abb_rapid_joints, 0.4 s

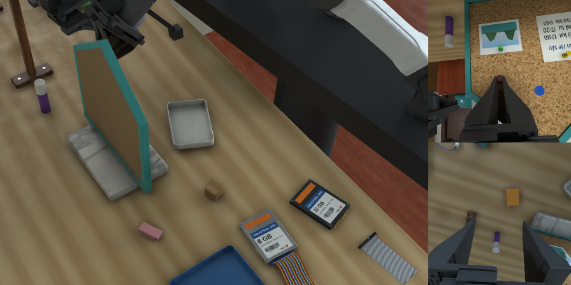R joints 1 30 89 64 92 -1, 399 -300 176, -5 -4 -100, -5 100 -4, 75. L joints 55 53 54 32 125 33, 471 -150 204, 78 -11 -62, 14 99 1, 9. Camera 958 629 1083, -45 -44 -77, -73 68 4
T_ROB_R: MoveAbsJ [1.2,30.0,89.0,64.0,92.3,-1.3], vmax, fine, tool0;
T_ROB_R: g_MoveTo 75.0;
T_ROB_L: MoveAbsJ [54.9,53.1,54.0,31.8,125.1,32.9], vmax, fine, tool0;
T_ROB_L: g_MoveTo 9.4;

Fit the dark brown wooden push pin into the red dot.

T_ROB_L: MoveAbsJ [54.7,53.8,52.6,32.3,125.1,33.1], vmax, fine, tool0;
T_ROB_L: g_MoveTo 7.1;
